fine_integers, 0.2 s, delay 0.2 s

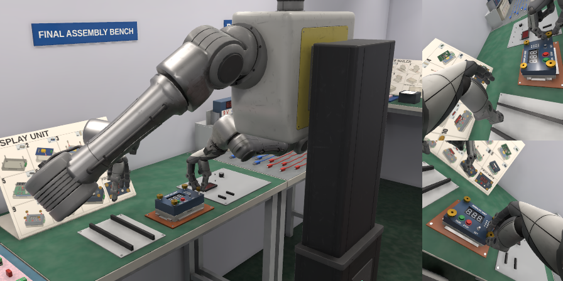R 386 -39 885, 0 -1 -100, 100 -1 0, 11, tips 16 36 134, 26 63 135, 7 64 136, -11 47 60. L 506 180 909, 0 0 -100, -64 77 0, 84, tips 11 -1 133, 26 -101 135, 7 -101 135, -11 -43 71. Base. Camera -498 898 1418, 64 -72 -28, -75 -66 0
38641,-3883,88500,22256,22100,-83,1141,1614,3578,13394,2574,6279,13503,654,6398,13566,-1075,4694,6023,50601,17977,90880,-10700,29502,5,8364,1053,-110,13345,2605,-10093,13520,731,-10094,13530,-1072,-4334,7144,0,0,0

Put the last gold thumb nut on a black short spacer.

38716,-3914,88365,22279,22107,-25,0,1708,4654,13066,2471,5793,13333,690,5820,13351,-1074,4703,6025,50606,17982,90873,-10700,29500,19,8395,1071,-121,13348,2604,-10055,13517,730,-10110,13531,-1070,-4333,7154,5,1,0
